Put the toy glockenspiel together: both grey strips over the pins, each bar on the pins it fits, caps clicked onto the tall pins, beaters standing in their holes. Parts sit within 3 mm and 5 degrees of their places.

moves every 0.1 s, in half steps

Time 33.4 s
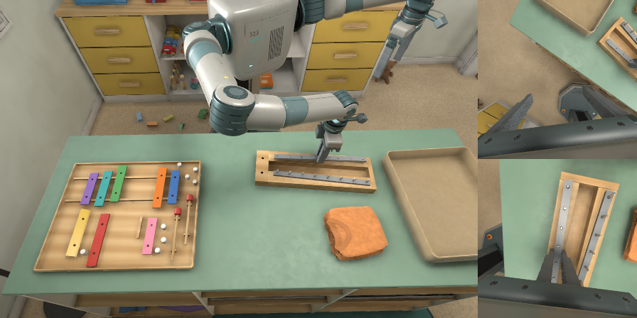C555 R567708394500600501495501400017e489619369 L629661462500600500427500432128e670618531

R498512499
R498510501
hold
hold
hold
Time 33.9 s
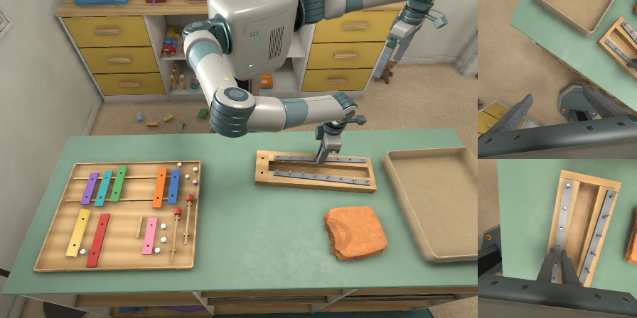C555 R567710394500600500495500400017e489620369 L629661462500600500427500432128e670618531

R498500501500500500510
R498500501500500500509
hold
hold
R498486501
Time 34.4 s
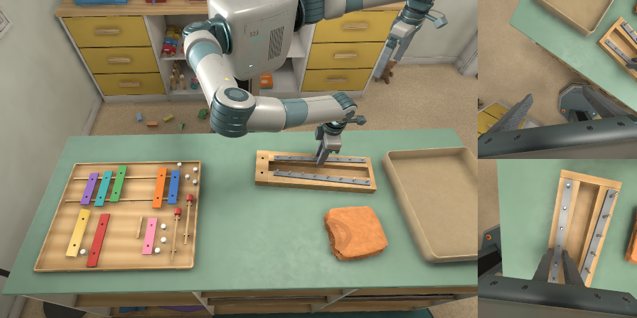C555 R567710394500600500495500400026e489620369 L629661462500600500427500432128e670618531

R498468501
R490442497
R476422491500504500500
R447424481500512500500e442448498
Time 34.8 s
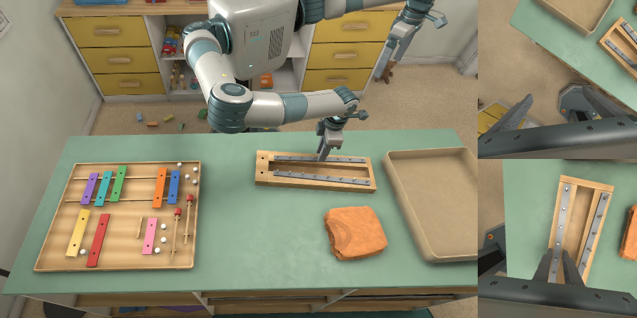C555 R567705394500600500495500400026e487616369 L629661462500600500427500432128e670618531

R415448470500520500500e412464489
R387476459500526500500e385478486
R374492454500528500500
R370500453500530500513
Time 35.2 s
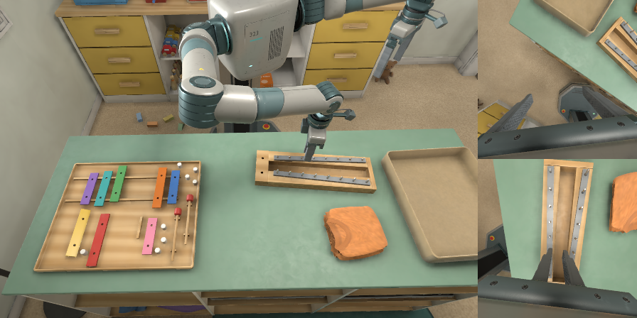C555 R550696388501600500482500402026e469610367 L629661462500600500427500432128e670619531

R370502453500530500500
R371502455499530502500
R369502455499530502500e368512510
R370502453499528502500e366512518
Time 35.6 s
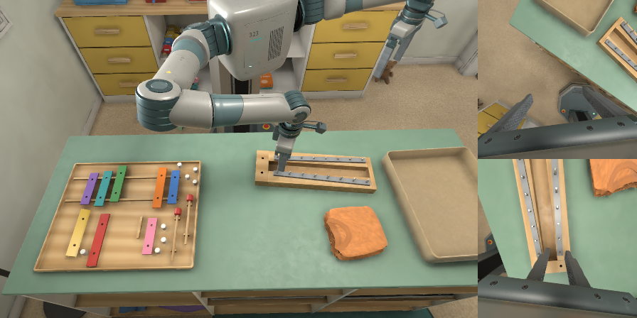C555 R531697380501600500466500406039e445612367 L629661462500600500427500432128e670619532

R370502453500528500500e366514526
R370502453502530501500e372520532
R371502455501530502500e375524537
R372502453499530502500e380528543
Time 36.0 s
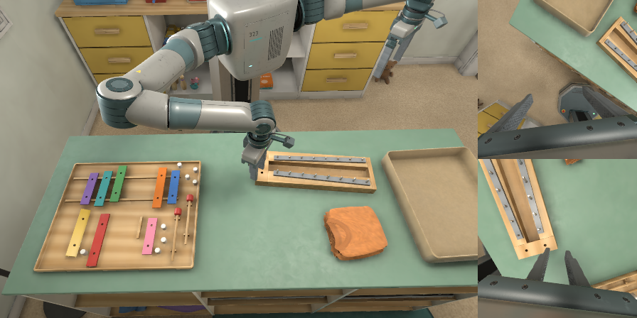C555 R509697372501600500450501413039e421615373 L628661462500600500427500432128e670619531

R372504453499530502500e384528548
R370502453499530502500e389530554
R370502453499530502500e394534557
R372502453499528502500e402534559
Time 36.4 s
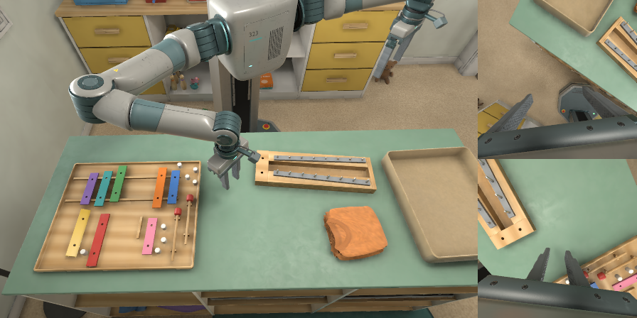C555 R486698364501600500436501423039e401620382 L628661462500600500427500432128e670619531

R372502453499528502500e410532562
R372502453499530502500
R372502453499530502500
R371502455499530502500
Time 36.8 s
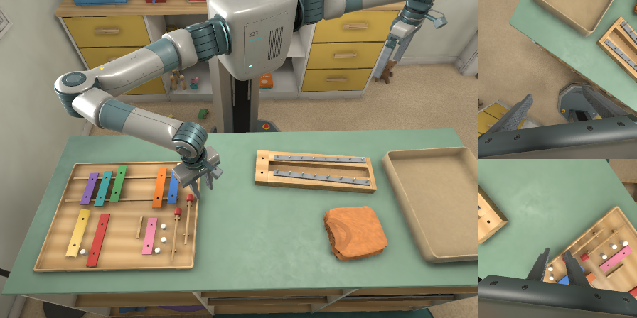C555 R462699354501600501422501438039e386627393 L628661462500600500427500432128e670619531

R371502455498530501500
R371502455498530501500
R372502453498530501500
R374502454499528502500
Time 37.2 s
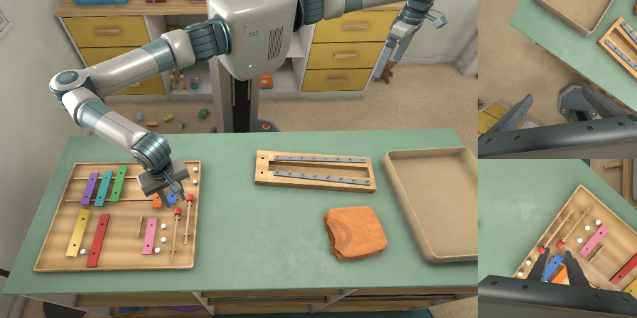C555 R440699346501600500412501452039e376633403 L628660462500600500427500432128e670619531

R374502454499528502500
R372502453499530502500
R372500453499530502500
R372500453499530502500
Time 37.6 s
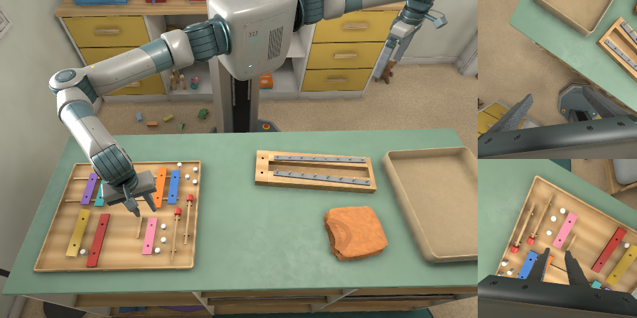C555 R420700339501600500406501466039e371637410 L628661462500600500427500432128e670619531

R374500454498530501500
R374502454498530501500
R374502454498530501500
R380508455499528502500
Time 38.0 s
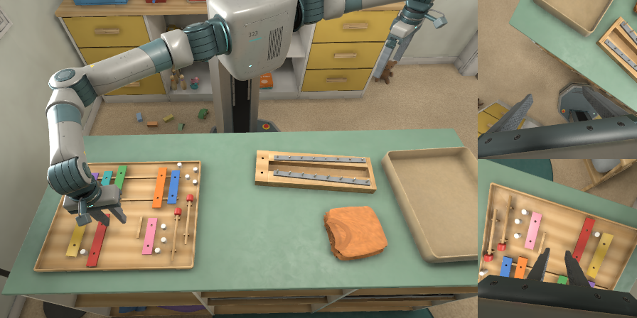C555 R396701330501600500401501486039e370638411 L628660462500600500427500432128e670619531

R391524461499524502500
R418538468499518504500
R450548479497512503500
R480540490
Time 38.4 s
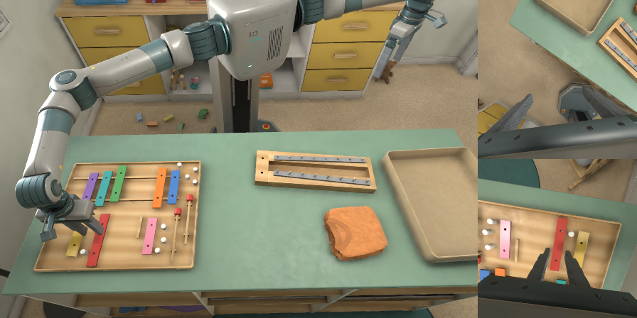C555 R380707324501600500400501498039e371637409 L628660461500600500427500432128e670619531

R494524498
hold
R501498502
hold
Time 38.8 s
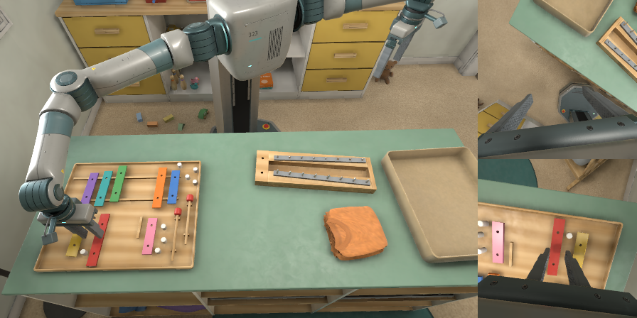C555 R379710324500600500400500499039e371638409 L628660462500600500427500432128e670619531

hold
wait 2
R505496504
hold
hold
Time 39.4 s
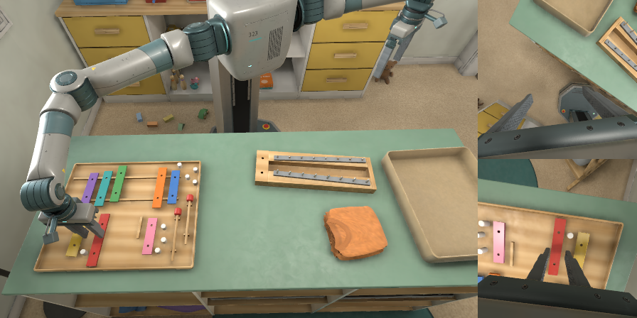C555 R379710324500600499400500499039e371638409 L628660461500600500427500432128e670619531

R501496502
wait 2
R502512499500498500500
R505526495
R506538493502498501500
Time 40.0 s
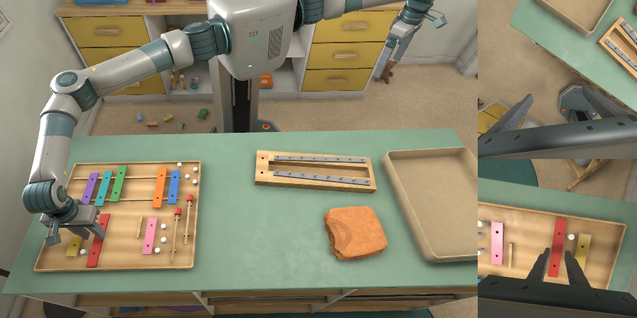C555 R380712324500600500400500498039e372638409 L628660462500600500427500432128e670619531

R505538495
R502526501
hold
hold
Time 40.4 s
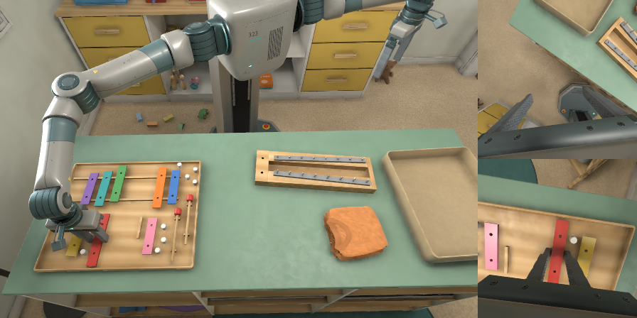C555 R380717323500600500400500498039e373638407 L628660461500600500427500432128e670619531

hold
R500496500498500499484
hold
hold
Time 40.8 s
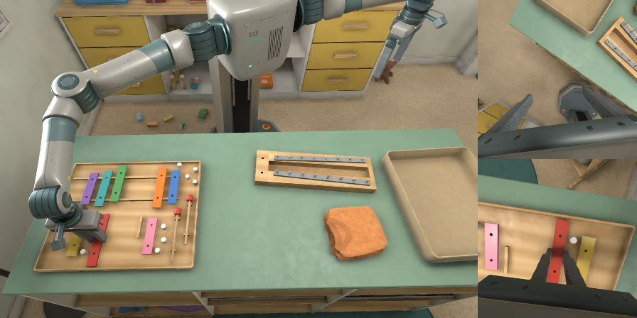C555 R380717323500600500400500498029e373638407 L628660461500600500427500432128e670619531

R501498502500500500500
hold
R501498502500500500492
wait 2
R501478502
R501454502
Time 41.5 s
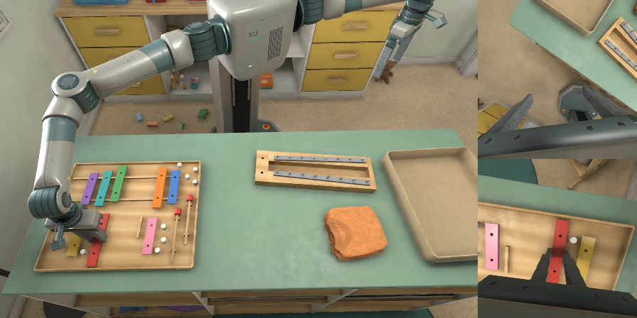C555 R380716323500600500400500498029e373638407 L628661461500600500427500432128e670619531

R505422504
R513404506
R538402513
R567416519
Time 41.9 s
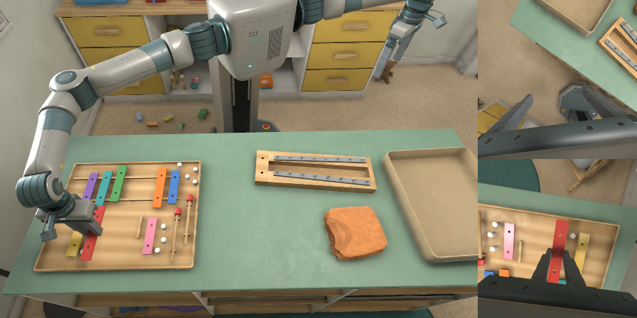C555 R384701324500600500400500498029e372637408 L628660462500600500427500432128e670619531

R598444528
R618470531500502500500
R629488537
R633494538
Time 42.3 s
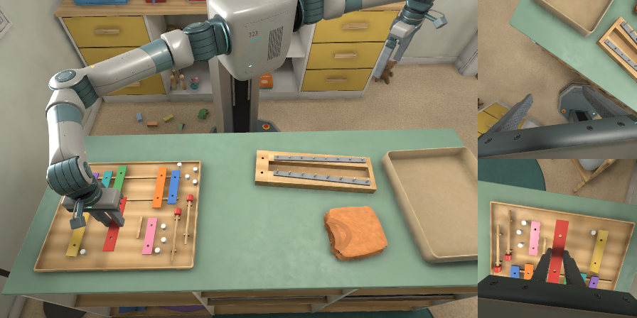C555 R403696329499600499400499499029e372636408 L628661461500600500427500432128e670619531

R635496538502502499500
R635496538
R635498538e531482465
R635498538501502498500e534478462
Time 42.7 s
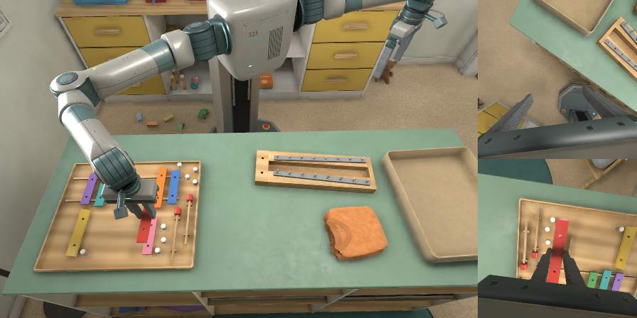C555 R426696335499600500400499500029e375635404 L628660461500600500427500432128e670619531

R635496538
R635496538501502498500
R633496538501502498500
R633498538
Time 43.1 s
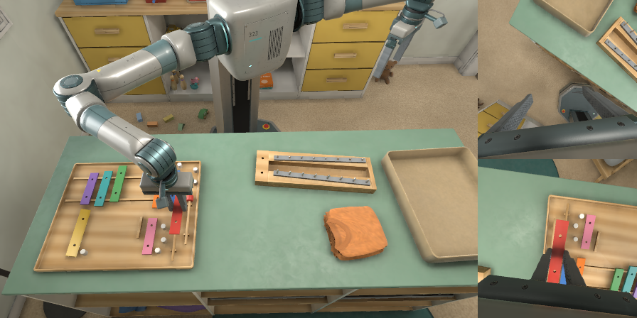C555 R446696340499600500400499501029e383631396 L628661462500600500427500432128e670619531

R633496536501502498500
R633496538e573474440
R633496536e580472439
R631496537501502498500e588472440
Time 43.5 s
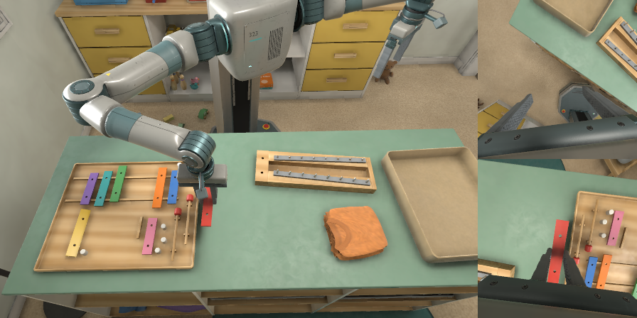C555 R472695346500600500400500502029e394627386 L628661462500600500427500432128e670619531

R631496537e594476441
R631496537e599480443
R631496537500502500500e607480445
R633496536e612480449
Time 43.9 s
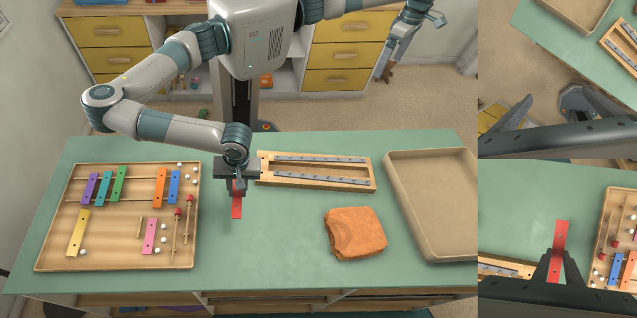C555 R495695352500600500400500503029e411623376 L628661462500600500427500432128e670619531

R633496538e615480454
R631496535501502498500e620484459
R631496537e624486465
R631498537e625488471
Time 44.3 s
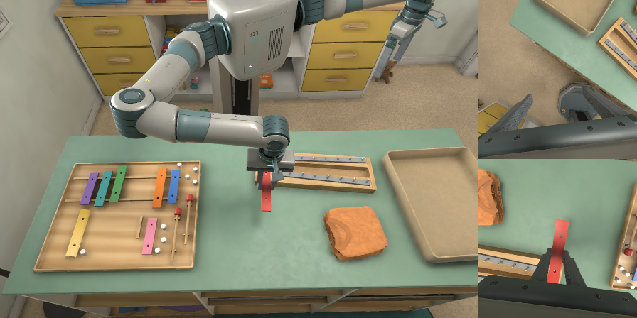C555 R518695358500600501400500504029e431620368 L628661462500600500427500432128e670619531

R631496537498502499500
R631496535
R631496535
R631496535501502498500
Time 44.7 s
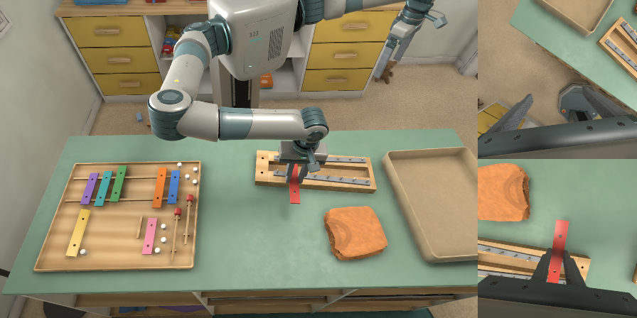C555 R541695364499600500400499505029e454618365 L629661462500600500427500432128e670619531

R629496535
R629496535
R629498537499502498500e630496518
R631498537e632500525
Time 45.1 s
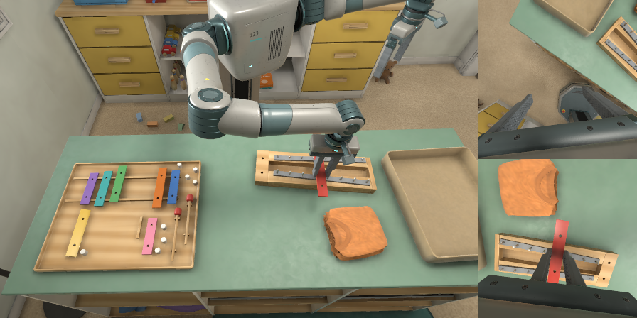C555 R563695370499600501400499507029e476618366 L629661462500600500427500432128e670619531

R631496537e634504532
R629496535e633510538
R629496535499502498500
R628498534
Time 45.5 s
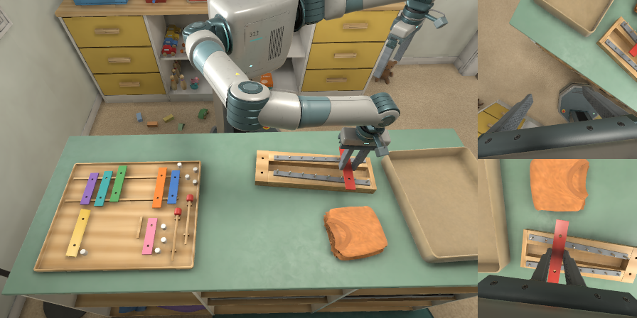C555 R586694376500600500400499507029e499618372 L629661462500600500427500432128e670618531

R621506534499502498500
R608518531
R575530521
R541538510
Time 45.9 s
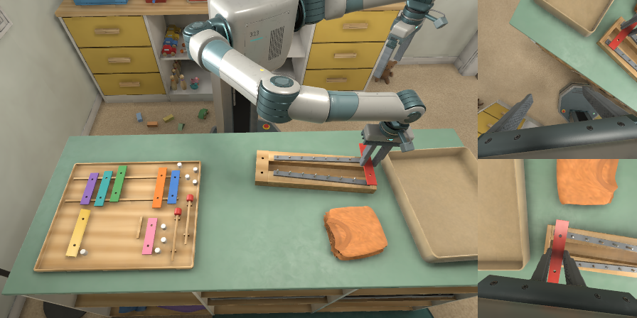C555 R604698381500600500400500508029e518622382 L629661462500600500427500432128e670618531

R512530501
hold
R498502499500502500500
hold
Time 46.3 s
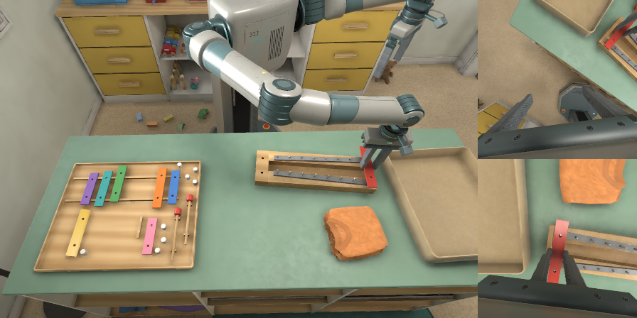C555 R605701381500600500400500508029e520625382 L628661462500600500427500432128e670618531

hold
hold
R494500498
R494504498
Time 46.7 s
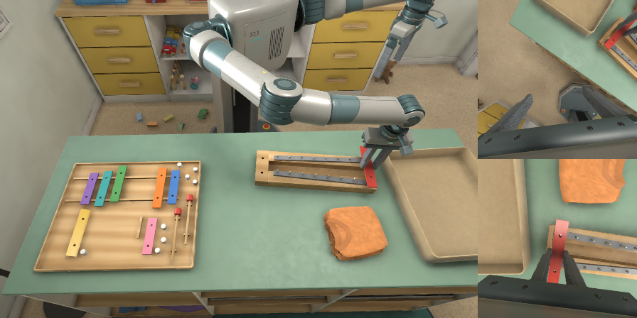C555 R605701381500600500400500509029e520625383 L629661462500600500427500432128e670618531

R494508498
R496510501
R498512501
R498512501
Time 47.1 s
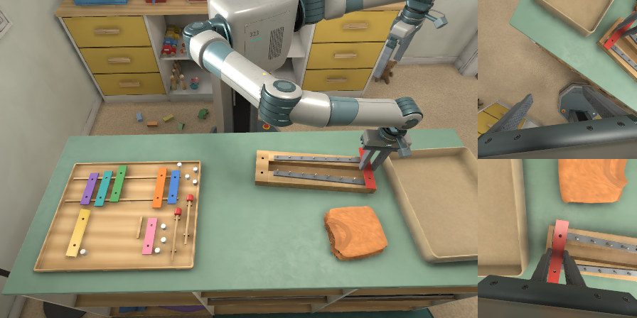C555 R605704380500600500400500509029e520626382 L629661462500600500427500432128e670618531

R498512501
R498512501
R498510501
R498510501
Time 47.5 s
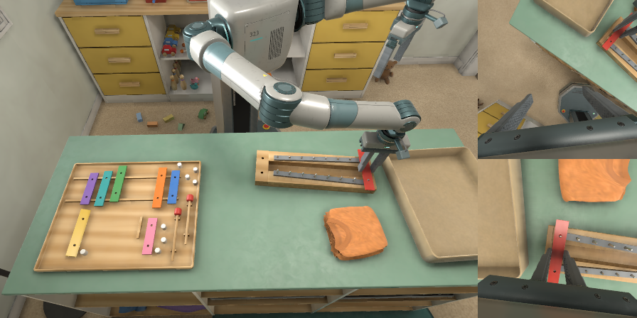C555 R605706380500600500400500509029e520627382 L629661462500600500427500432128e670618531

R498510501
R498510501
R498506501
hold
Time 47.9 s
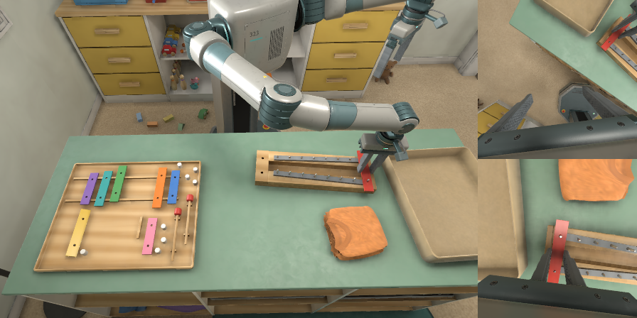C555 R605708380500600500400500509029e520628382 L629661462500600500427500432128e670618531

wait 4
R496498501
R494500500
hold
hold
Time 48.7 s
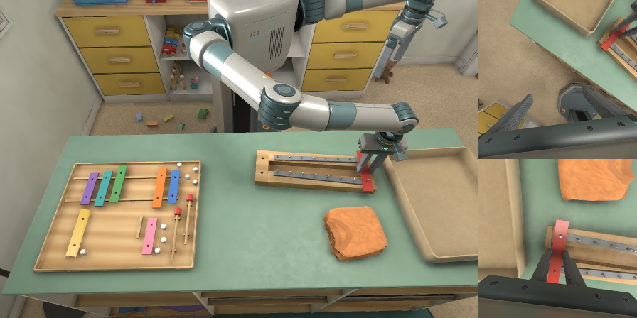C555 R605708380500600500400500509029e520629382 L629661462500600500427500432128e670618531

hold
R496498501500500500510
R496498501500500500503
R496496501
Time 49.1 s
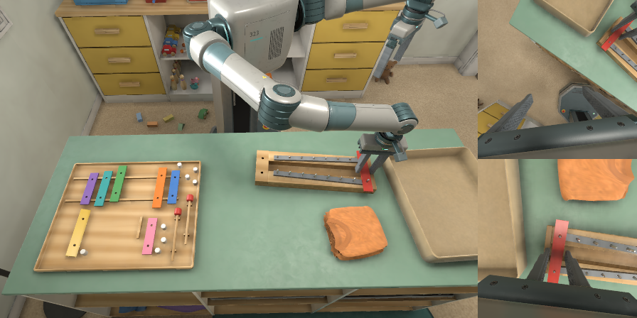C555 R604708380500600500400500509032e520629382 L629661462500600500427500432128e670618531

R498480501
R496460501
R475436499
R447428497
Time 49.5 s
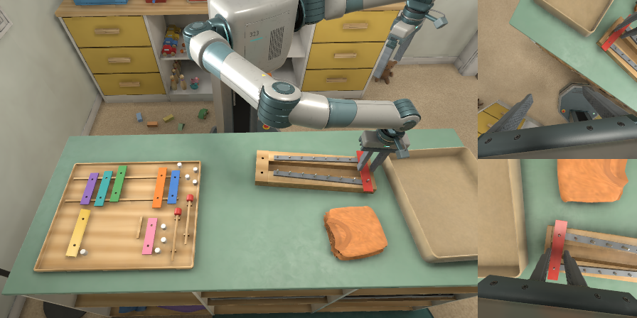C555 R604703380500600500400500509032e518626381 L629661462500600500427500432128e670618531

R408444495500498500500
R381468493500498500506
R365490493500498500500
R359498491500498500500
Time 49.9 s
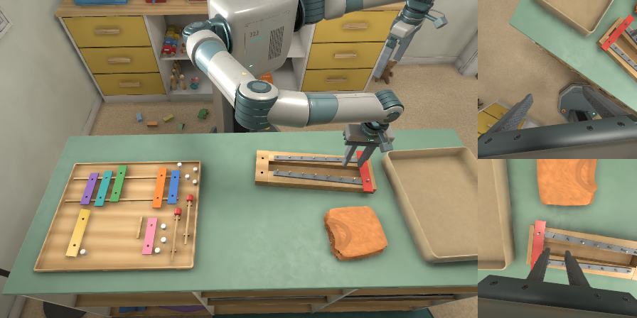C555 R586696379501600500400501508038e501619373 L628661462500600500427500432128e670618531

R359502493
R359502493502498501500e374494466
R359502493501498502500e372492474
R357502492501498502500e373496480
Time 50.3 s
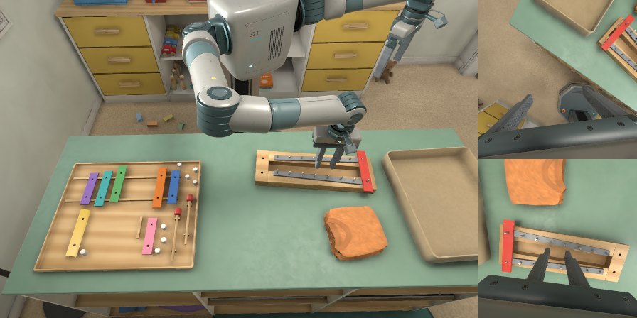C555 R563696378501600499400501507038e478617367 L629661462500600500427500432128e670619531

R357502492501498502500e371502486
R357502492e365504493
R359502493502496501500e363506500
R359502493e360508508
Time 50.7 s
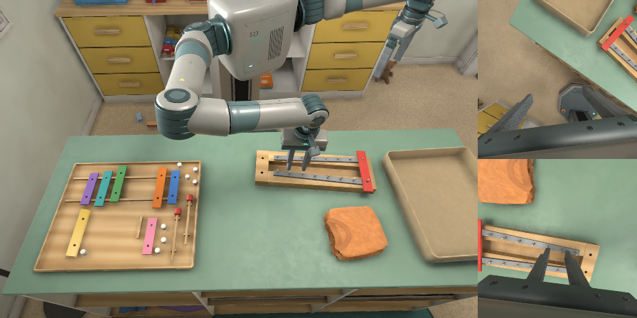C555 R539697376501600500400501506038e455617365 L629661462500600500427500432128e670619532

R359502493e365512516
R359502493499498502500e362512523
R359502493
R360502494499498502500
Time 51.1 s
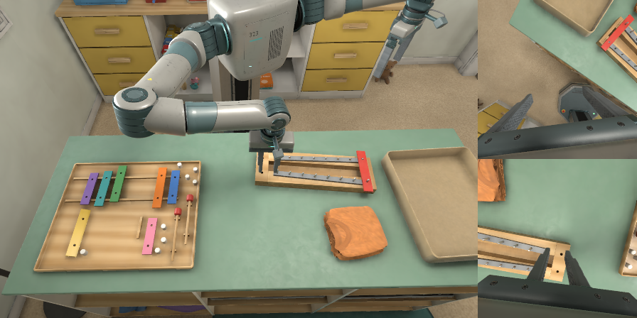C555 R515697375501600499400501504038e430619369 L628661462500600500427500432128e670619531

R360502494501498502500
R360502494
R360502494501498502500
R360500494500498500500e372526576
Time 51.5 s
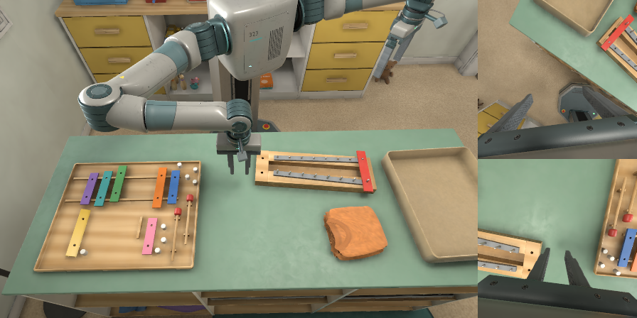C555 R494698374500600500400500503038e406624378 L628661462500600500427500432128e670619531

R360500494500498500500
R362500494500498500500
R362502494499498502500
R363502492499498502500
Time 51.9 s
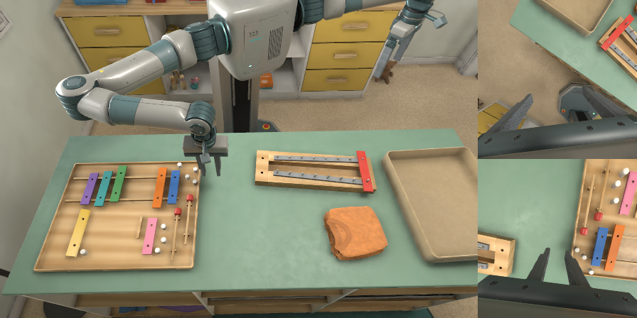C555 R470698373501600500400501502038e384630394 L628661462500600500427500432128e670619531

R361502492499498502500
R360500494499498502500
R360500494499498502500
R362502494499498502500
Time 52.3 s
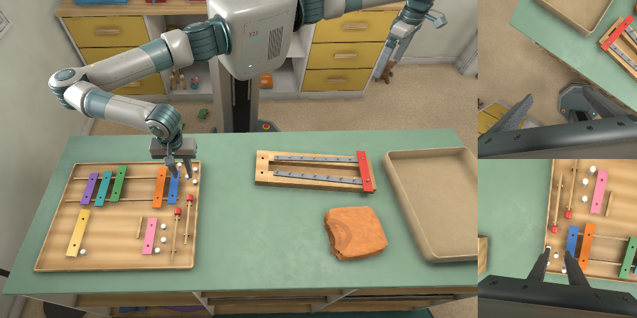C555 R443699371501600500400501500038e369638413 L628661462500600500427500432128e670619531

R373516493499498502500e454542589
R387530495
R424544497
R456548500
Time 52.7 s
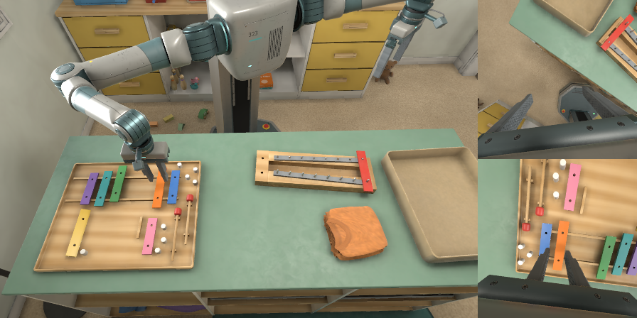C555 R423703370501600500400501499038e361645428 L628661462500600500427500432128e670619531

R485536502
hold
hold
hold
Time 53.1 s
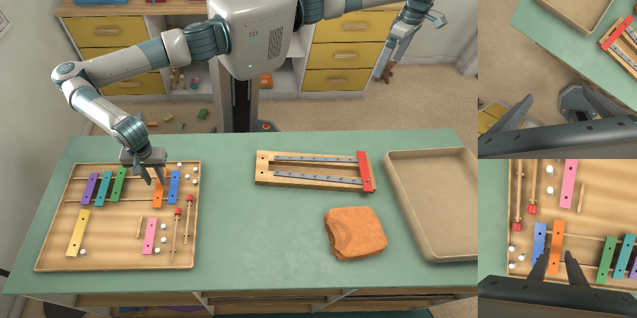C555 R421708370500600500400500499038e361645429 L628661461500600500427500432128e670619531

hold
hold
R502498501
R504498501
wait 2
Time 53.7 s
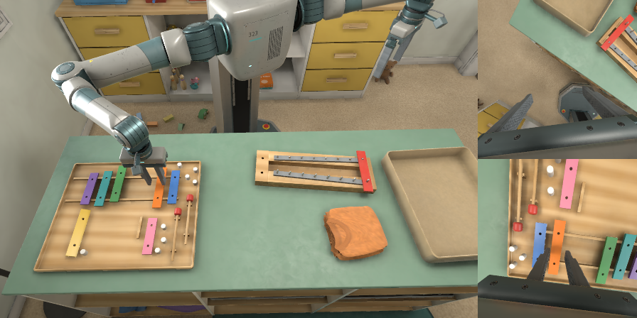C555 R422708370500600500400500499038e361645429 L628661462500600500427500432128e670619531

hold
R502512499500498500500
R504528495
R504538495
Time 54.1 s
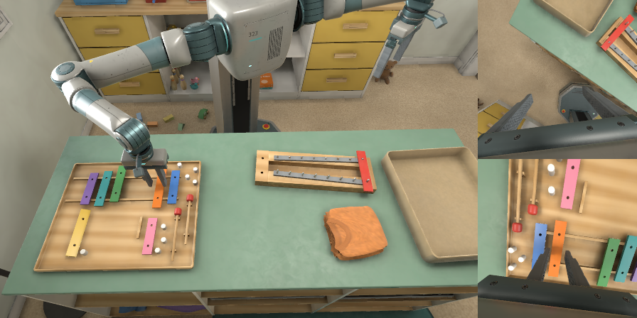C555 R422711369500600500400500498038e361645428 L628661462500600500427500432128e670619531

R502538499
R502526501
hold
hold
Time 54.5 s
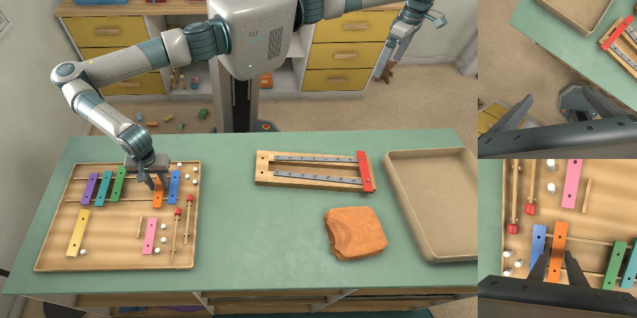C555 R422715369500600500400500498038e361644428 L628661462500600500427500432128e670619531

hold
R501498502500498500485
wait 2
R499498502
hold
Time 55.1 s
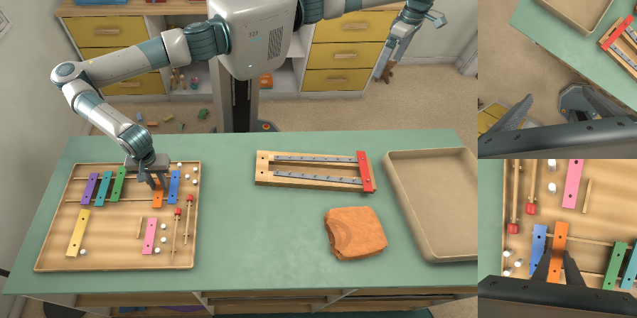C555 R422715369500600500400500497029e361644428 L628661462500600500427500432128e670619531

R499498502500500500492
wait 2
R499476502
R501452502
R510422503e505504491
R526404505500502500500
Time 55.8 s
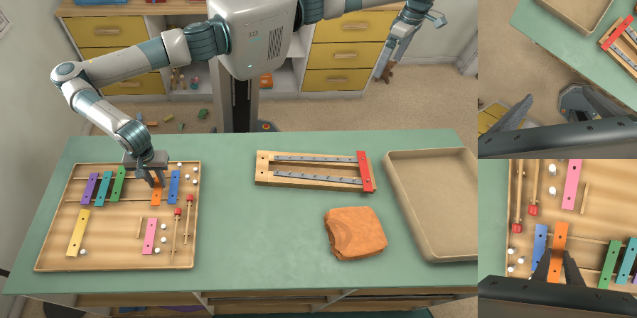C555 R423709369500600500400500498029e361644428 L628660462500600500427500432128e670619531

R559410506
R591432509
R620460511502502501500
R634480511
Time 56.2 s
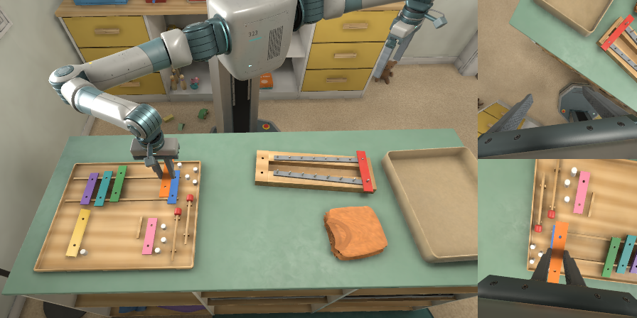C555 R436697370500600500400500499029e366640417 L628661462500600500427500432128e670619531

R640492513
R642496513501502498500
R641496515
R644496514499504498500e604450397
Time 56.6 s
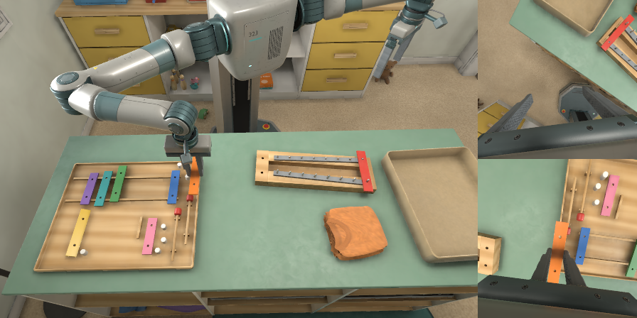C555 R460696371499600500400499500029e380632399 L628661461500600500427500432128e670619531

R644496514e613448401
R642496513
R642496513501502498500
R642498513
